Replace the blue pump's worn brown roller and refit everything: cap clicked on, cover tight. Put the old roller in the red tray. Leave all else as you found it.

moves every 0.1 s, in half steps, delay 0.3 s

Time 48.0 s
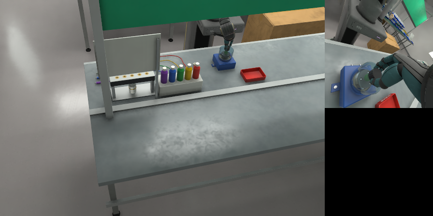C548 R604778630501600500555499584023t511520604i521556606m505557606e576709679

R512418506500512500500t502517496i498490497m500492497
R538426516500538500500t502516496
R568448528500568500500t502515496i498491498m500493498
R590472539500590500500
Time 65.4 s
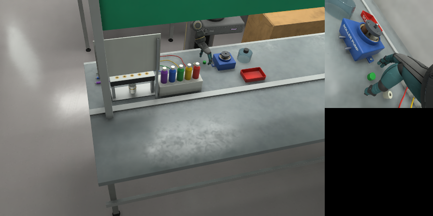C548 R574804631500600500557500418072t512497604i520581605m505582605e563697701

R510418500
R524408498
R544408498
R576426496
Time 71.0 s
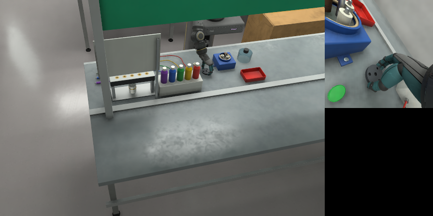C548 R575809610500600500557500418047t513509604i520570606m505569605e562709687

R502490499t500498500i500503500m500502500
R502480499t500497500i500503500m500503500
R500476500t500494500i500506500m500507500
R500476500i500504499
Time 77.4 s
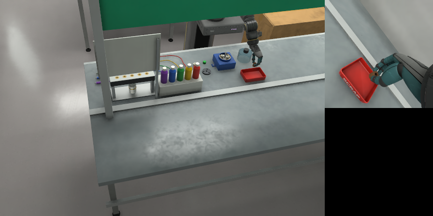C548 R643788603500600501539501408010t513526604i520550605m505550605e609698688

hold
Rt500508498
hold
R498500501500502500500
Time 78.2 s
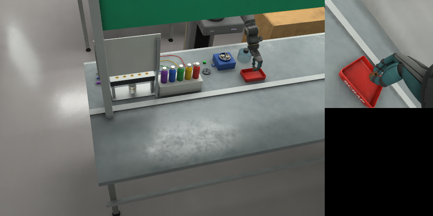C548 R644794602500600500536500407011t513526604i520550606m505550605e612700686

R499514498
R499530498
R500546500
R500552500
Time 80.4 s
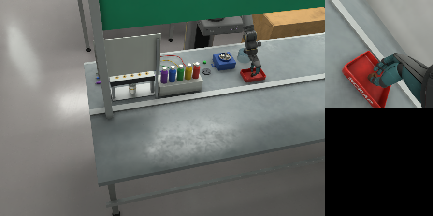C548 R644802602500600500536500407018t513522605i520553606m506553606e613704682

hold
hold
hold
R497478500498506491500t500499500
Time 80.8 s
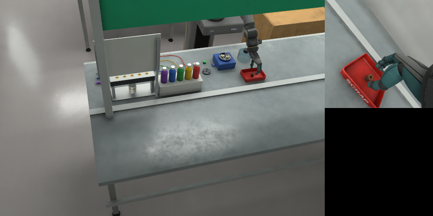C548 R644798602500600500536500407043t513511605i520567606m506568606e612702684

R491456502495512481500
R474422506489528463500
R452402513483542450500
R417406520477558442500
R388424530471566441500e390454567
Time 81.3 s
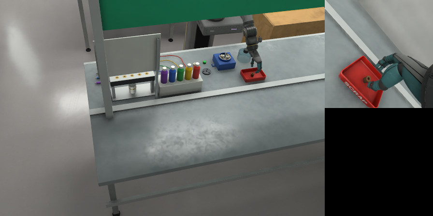C548 R644794602506600498532496405044t513511605i520568606m506568606e610700685

R365454536468572447500e415468563
R356474541466572451500
R352490542470566462500
R350496540476560473500
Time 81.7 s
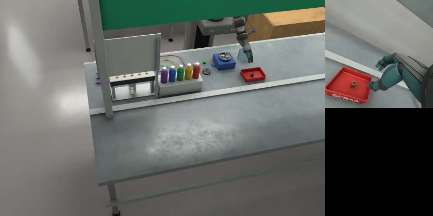C548 R630778606534591476493477403045t513511605i520568606m506568606e592691694

R351500537490546490500
R350502533507534502500
R348506531525518516500
R350512530541508523500
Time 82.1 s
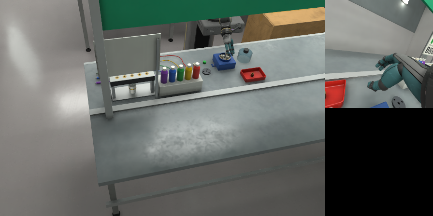C548 R605775612537576447451467419045t513510605i520568606m506568606e584688703

R356526528552498530500
R363546524559490535500
R391574518558480538500
R422594511556472538500
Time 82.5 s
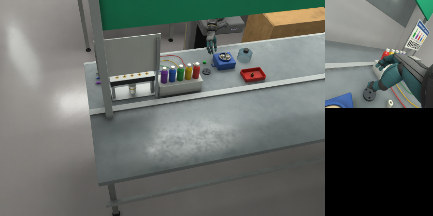C548 R578777618524586456445474420045t513510605i520568606m506568606e584685710

R458592505545472531500
R480572501530478522500
R494542499516488513500
hold
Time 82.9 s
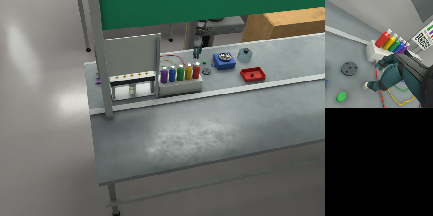C548 R560791622508599490460493409045t513510605i520568606m506568606e580688705

hold
hold
R500514500t500502500i500497500m500497500
R500530500t500505500i500494500m500494500
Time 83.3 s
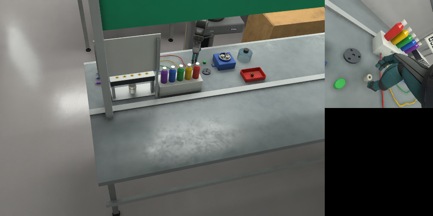C548 R558798622500600500467500406045t513510605i520568606m506568606e581692696

R500542500
R500540500t500505500i500494500m500494500
R500526500t500505500i500493500m500494500
R500512500t500504500i500494500m500494500
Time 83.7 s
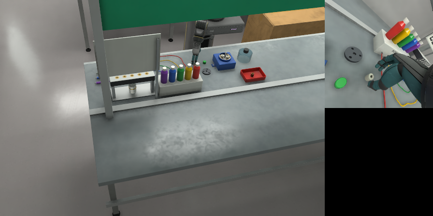C548 R558801623500600500467500406038t513513605i520564606m506564606e581693695

Rt500505500i500493500m500494500
Rt500505500i500493500m500494500
Rt500505500i499493500m500494500
Rt500505500i499493500m500494500
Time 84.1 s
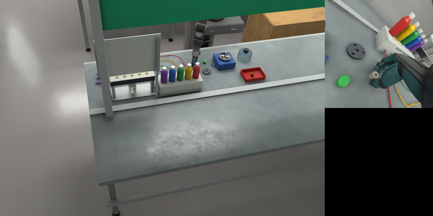C548 R558805623500600500467500406025t513518605i520556606m506557606e579695692

Rt500505500i500493500m500494500
Rt499501499i500493499
Rt500506498i499497498m500497498
Rt501511497i499497498m499496497
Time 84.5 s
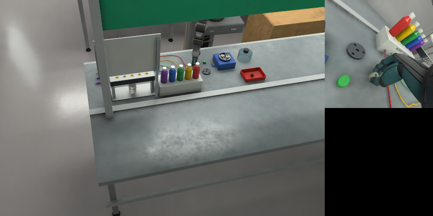C548 R558805623500600500467500406013t513523605i520548606m506550606e579695692

Rt502516496i499496498m499495497
Ri499495498
Rt501513496i498494498m500493497
R500496500
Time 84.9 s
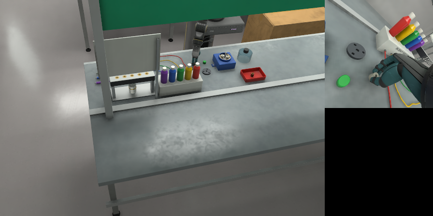C548 R558805623500600500467500406010t513524604i520546605m505549606e579695692

R500480500
R500456500500498500500
R506420501500494500500
R512392503500488500500
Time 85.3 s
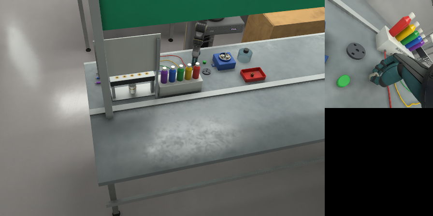C548 R558805623500600500467500406010t514525604i520546606m505549606e579695692

R528388506500474500500
R542398510500458500500e483470585
R555416515503444500500e485478574
R576438519502422499500e476490557
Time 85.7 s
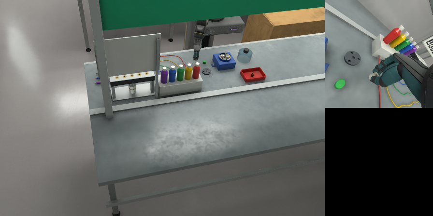C548 R560791623500600499471500404010t514525604i520546606m506549606e581690700

R596460521502404499500e460502542
R608480524499392498500e442514523
R611490524498388497500
R612498526499388496500
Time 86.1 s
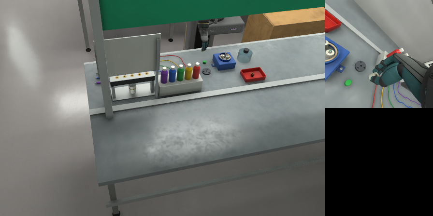C548 R570778626499600501507501400010t514525604i520546606m506549606e579685713

R611502527500388497500
R610512525500390497500
R598524524500400497500
R566538516502432499500
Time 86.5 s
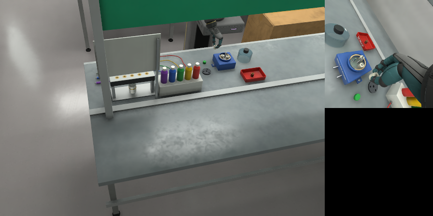C548 R589776630499600500567500426010t514525604i520546606m506549606e569688716

R535542508500464500500
R512530503
Rt499512497
hold
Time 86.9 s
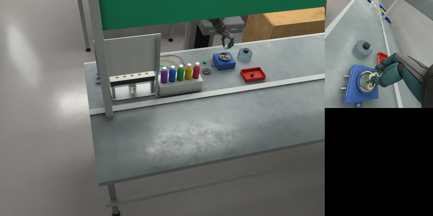C548 R604780634500600500595500470010t514525604i520546606m506549606e561696706

hold
hold
R502502499
R503506500
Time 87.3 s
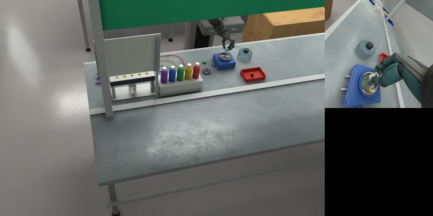C548 R605783634500600500596500473010t512525605i520546606m506549606e560698704

R504510499t501513496i499495498
R503512500
R502512499
R500510500
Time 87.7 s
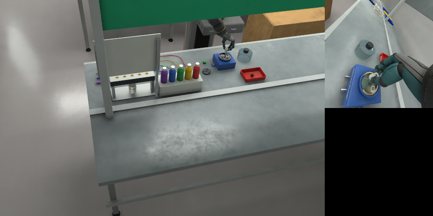C548 R606784634500600500596500473010t512525605i520546605m506549606e560698704

R500508500
hold
hold
hold
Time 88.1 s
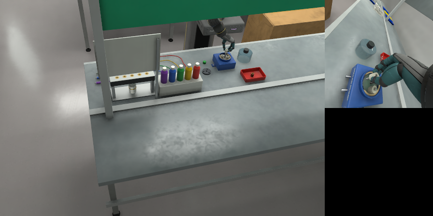C548 R606786634500600500596500473010t512525604i520546605m506549606e559699703

R499514498
R499528498
R502534499
R502530499
hold
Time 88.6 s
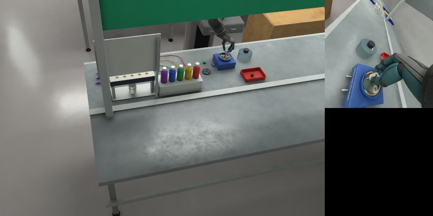C548 R606787634500600500596500473010t512525604i520546605m506549606e559699702

hold
hold
Rt502513496m499492496
hold
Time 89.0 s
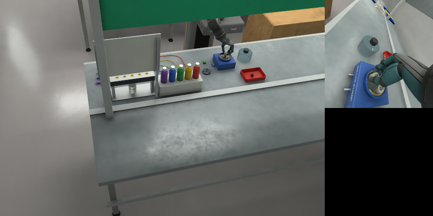C548 R606792634500600500596500473010t513525604i520546605m506549606e558702700

hold
R499500498500502500500t500507498i500497499m500496498
R499500498500504500500t499500500i500499500m501500500
R500500500500502500500t499499500i500501500m500501500
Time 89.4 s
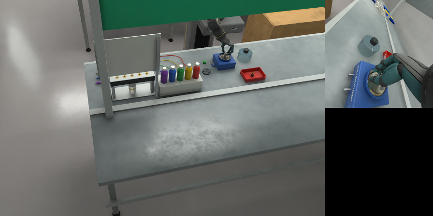C548 R606792634500600500596500473010t514525605i520546605m505549605e558702700

R500496500500498500500t499499500i499502500m500502500
R500486500t500498500i500502500m500502500
R500474500t500498500i500503500m500503500
R500466500t500493500i500512500m500509500
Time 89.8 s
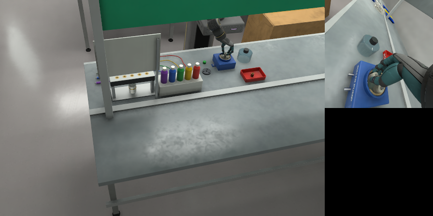C548 R606792634500600500596500471012t514523605i520547606m506550606e558702700

R500466500t499495500
R502476499t499498500
Rt500501500i500502500
hold
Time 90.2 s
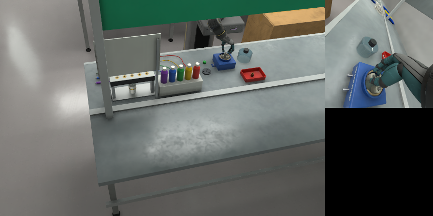C548 R606789634500600499596500472020t513520605i520552606m505554605e559700701

Rt500501500
hold
R499498498t500499500i500502500m500501500
R493484495502502499500t500493500i500508500m500507500
R486470488500508500500t500487500i500513500m500512500
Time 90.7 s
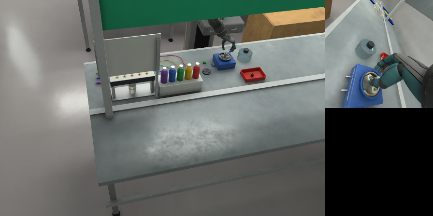C548 R606786634500600500596500473028t513519605i520559606m505560605e559699703

R458466467500526500500t500484500i500516500m500516500
R431472445500546500500t500482500i500517500m500517500
R403486424502562499500t500486500i500511500m500514500
R393498414500570500500i500507499
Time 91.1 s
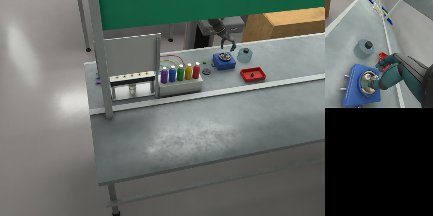C548 R605783633500600500595500470046t513510605i520569606m505569606e560698703

R395526413500568500500t500497499
R402552419498564501500
R425582437500548500500t500499500
R450600460498532501500
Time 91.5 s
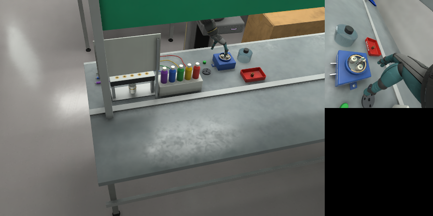C548 R588780620500600500578500438077t513494605i520584606m505585606e560698704

R475592479498518501500
R491570492
R497540500
hold
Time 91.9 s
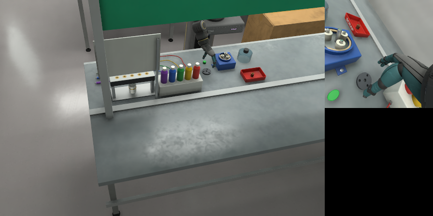C548 R576794610501600500559500419080t513493604i520585605m505585606e557704697

hold
hold
R502500499
hold
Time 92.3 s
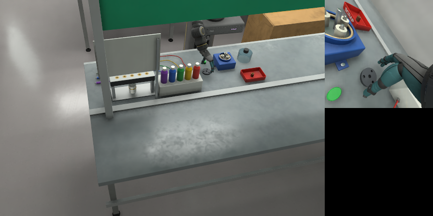C548 R575801610500600500557500418079t513493604i520585605m505585606e555709694

hold
R502514499t500503500i500497500m500498499
R502528499t500505500i500495500m500496499
R502538499t500505500m500496500
R502538499t500504500i500496500m500494500
R502526499t500504500i500496500m500495500
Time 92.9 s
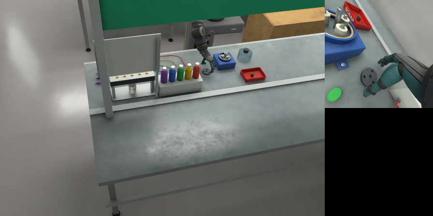C548 R575802610500600500557500418076t513495605i520583606m505584605e555709693

Rt500504500i500496500m500495500
Rt500504500i500496500m500495500
R500500500t500504500i500496500m500495500
Rt500504500i500496500m500495500
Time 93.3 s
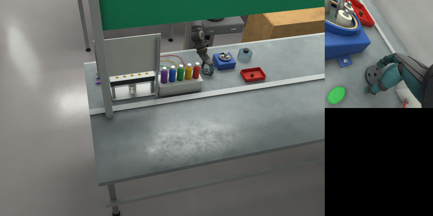C548 R576808610501600500557500418064t513501605i520578605m505578605e554713691

Rt500504500i500496500m500495500
Rt500504500i500496500m500495500
Rt500504500i500495500m500495500
Rt500499500i500495500m501500500
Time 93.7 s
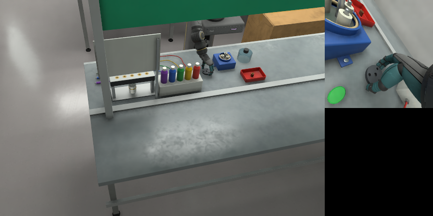C548 R576808610500600500557500418054t513505605i520573605m505572605e554713691

Rt500501500i500500499m500499500
Rt500506500i500499500m500498500
Rt500511499i500498500m500496499
Rt500512499i500495500m500495499
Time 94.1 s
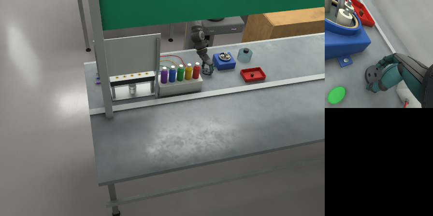C548 R576808610500600500557500418050t513506605i520568605m506569605e553714691

R500496500m500494499
R500480500t501511500i499493500m500492499
R500458500
R503422500t501512499
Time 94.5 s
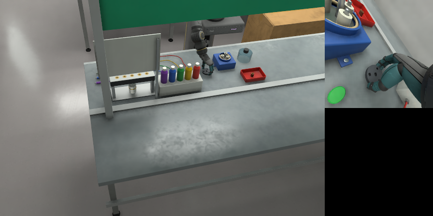C548 R576808610500600500557500418048t513509604i520569605m506569605e554713691

R509392505
R528376519
R551378536
R578408556
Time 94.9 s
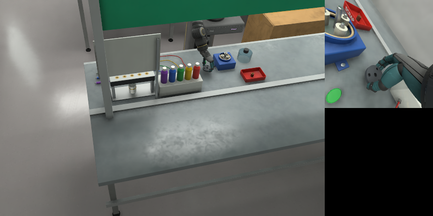C548 R576800610500600500557499418047t513508605i520568606m506567605e555710693

R600444571503498500500
R611480578
R605502575
R579518557
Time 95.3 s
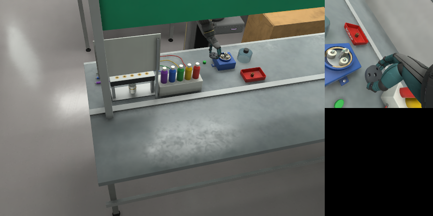C548 R585780616500600499557499418047t513508605i520568606m506568605e564696703

R549526535
R522522515
hold
hold
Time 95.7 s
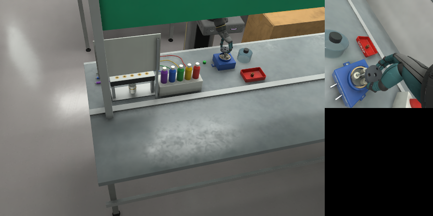C548 R602781628500600500557500418047t513508605i520568606m506568605e573688710

R500500500500498500500
hold
hold
hold
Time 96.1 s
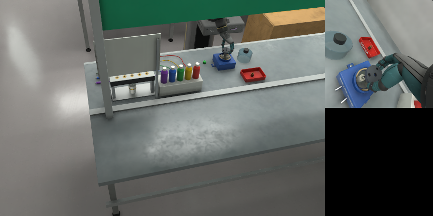C548 R604783630500600500557500418047t513508605i520568606m506568605e573688710

R499502498
R500506497500502500500
R500510497
R502512499
R499512498
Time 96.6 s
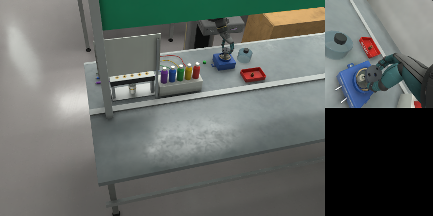C548 R604783630500600500558500418047t513508605i520568606m506568605e573688710

R499512498
R502512499
R502512499
R500514500
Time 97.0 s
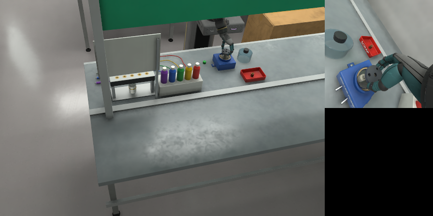C548 R604785629500600500557500418047t513508605i520568606m506568605e572689708

R499514498
R500512500
R500512500
R500510500
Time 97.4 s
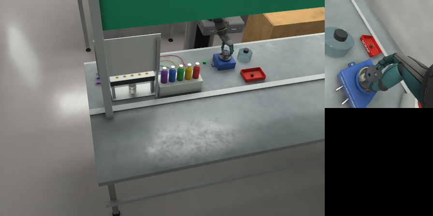C548 R604788629500600500557500418047t513508605i520568606m506568605e571690707

hold
hold
hold
R500500500500502500500t500506500i500497500m500497500
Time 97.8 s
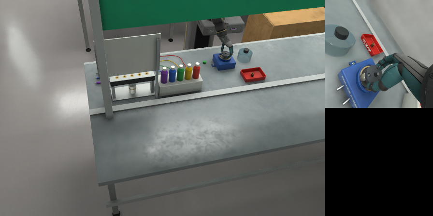C548 R604790629500600500557500418047t513508605i520568606m506568605e570691705

R500500500500504500500t500499500i500499500m500499500
R500498500500502500500i500501500m500501500
R499498498500498500500t500499500i500502500m500502500
R499488498t500499500i500503500m500503500
R500480500t500498500i500503500m500503500
